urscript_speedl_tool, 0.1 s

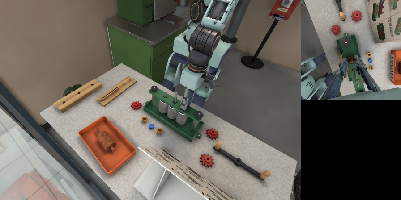R 165 507 441, 0 100 0, -64 0 -77, 27. Base. Camera 671, 2 75 67, 100 -2 0

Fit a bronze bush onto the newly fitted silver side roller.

speedl(in_tool([-0.003, -0.004, 0.041, 0.00, 0.00, 0.00]), a=5)
rq_move(255)
set_base([0.000, 0.000, 0.00])
